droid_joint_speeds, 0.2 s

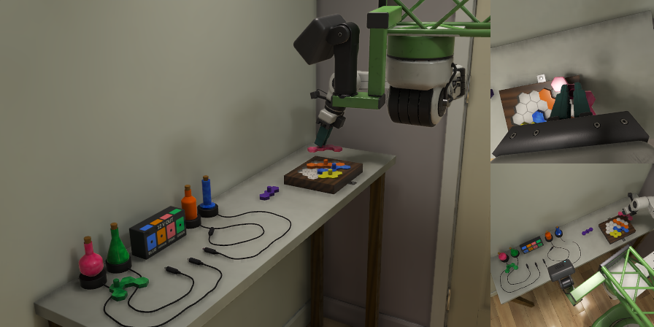R joints 99 85 -96 78 -89 62 -12, 703 -476 892, 36 -7 -93, -18 -98 0, 12. Torso joints 370. Base. Camera 142 1310 1484, 40 -85 -34, -91 -42 -4

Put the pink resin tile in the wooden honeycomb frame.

[0.03, -0.07, 0.05, 0.06, 0.22, 0.13, -0.88, 1.00, 0.000, 0.000, 0.000, 0.00]
